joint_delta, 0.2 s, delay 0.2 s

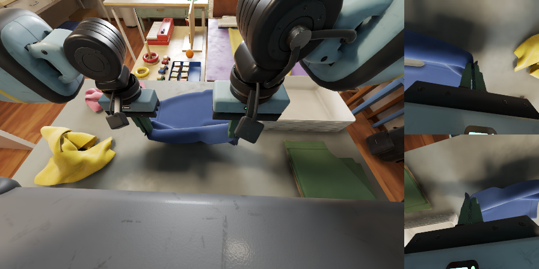R joints 132 26 -82 122 -75 95 -83, 368 -65 162, -1 0 -100, -1 100 0, 4. L joints 123 45 -85 124 97 -94 79, 411 170 100, -5 -2 -100, 0 100 -2, 5. Torso joints 341. Base. Camera 203 2 425, 51 2 -86, 4 -100 0

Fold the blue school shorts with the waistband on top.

R515487500354498536373496 L509464510382530467427495 T499
